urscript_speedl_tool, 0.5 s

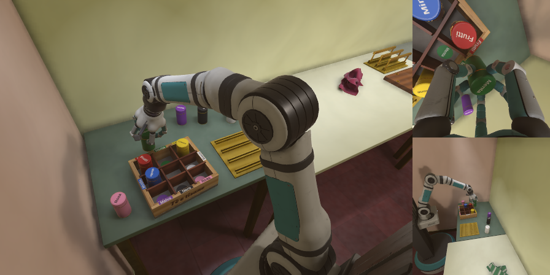R -215 616 629, -31 93 21, -30 -31 90, 46, tips 0 -31 146, 29 -10 146, 19 26 146, -18 24 146, -29 -10 146. Base. Camera 786, 1 71 70, 100 -1 0

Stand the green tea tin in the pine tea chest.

speedl(in_tool([-0.083, -0.085, -0.033, 0.01, 0.02, -0.03]), a=5)
rq_move(205)
set_thumb([0.000, 0.000, 0.000])
set_index([0.000, 0.000, 0.000])
set_middle([0.001, 0.002, 0.002])
set_ring([0.000, 0.000, 0.000])
set_little([-0.001, -0.001, 0.002])
set_base([0.000, 0.000, 0.000])
